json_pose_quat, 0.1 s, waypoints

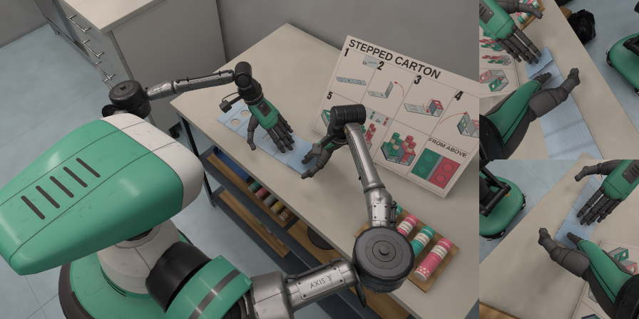R 561 -167 52, -3 -49 -87, 7 87 -49, 63, tips 91 71 73, 27 144 97, 4 154 101, -18 145 98, -39 124 84. L 566 106 16, 0 26 -96, -6 96 26, 63, tips 90 -72 73, 27 -143 97, 4 -156 98, -18 -147 96, -39 -125 83. Base. Camera 59 -368 878, 37 44 -82, 65 -75 -10
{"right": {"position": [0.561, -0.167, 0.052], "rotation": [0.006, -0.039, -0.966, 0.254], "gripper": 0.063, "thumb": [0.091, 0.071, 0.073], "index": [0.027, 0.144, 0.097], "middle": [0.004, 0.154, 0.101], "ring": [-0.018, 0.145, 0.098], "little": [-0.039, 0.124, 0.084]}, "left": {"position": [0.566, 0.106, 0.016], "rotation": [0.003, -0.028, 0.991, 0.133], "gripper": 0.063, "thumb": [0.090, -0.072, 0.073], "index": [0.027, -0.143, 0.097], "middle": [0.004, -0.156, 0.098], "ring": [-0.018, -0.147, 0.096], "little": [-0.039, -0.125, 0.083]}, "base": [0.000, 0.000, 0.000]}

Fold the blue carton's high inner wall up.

{"right": {"position": [0.562, -0.167, 0.047], "rotation": [0.008, -0.038, -0.966, 0.257], "gripper": 0.058, "thumb": [0.090, 0.072, 0.074], "index": [0.027, 0.146, 0.094], "middle": [0.005, 0.146, 0.110], "ring": [-0.018, 0.147, 0.095], "little": [-0.039, 0.125, 0.083]}, "left": {"position": [0.565, 0.110, 0.006], "rotation": [-0.008, -0.031, 0.986, 0.166], "gripper": 0.049, "thumb": [0.090, -0.072, 0.074], "index": [0.027, -0.144, 0.096], "middle": [0.005, -0.142, 0.114], "ring": [-0.018, -0.147, 0.095]}}
